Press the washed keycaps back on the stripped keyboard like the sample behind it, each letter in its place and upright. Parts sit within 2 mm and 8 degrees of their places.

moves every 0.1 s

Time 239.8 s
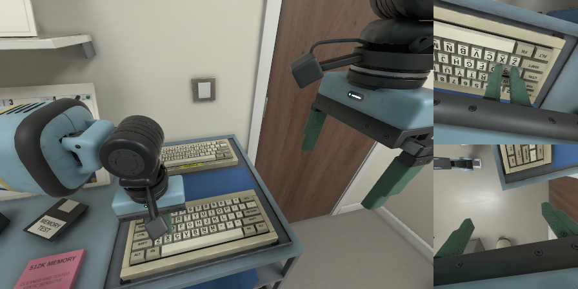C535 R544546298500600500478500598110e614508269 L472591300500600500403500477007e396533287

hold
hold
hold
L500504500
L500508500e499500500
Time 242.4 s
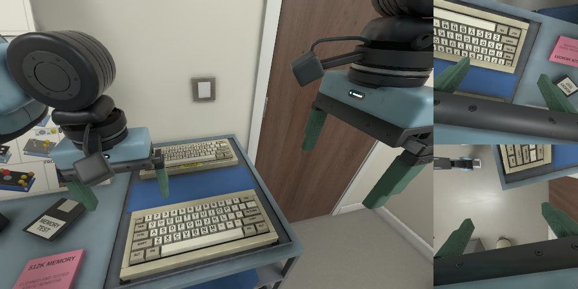C535 R544545298500600500478500598110e613508269 L462565300500600500403501477110e388522278

hold
hold
hold
hold
hold
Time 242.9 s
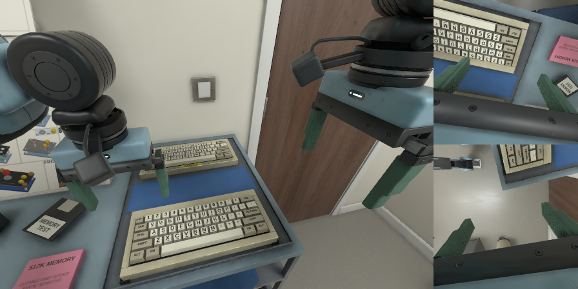C535 R544545298500600500478500598110e613508269 L462565300500600500403501477110e388522278

done
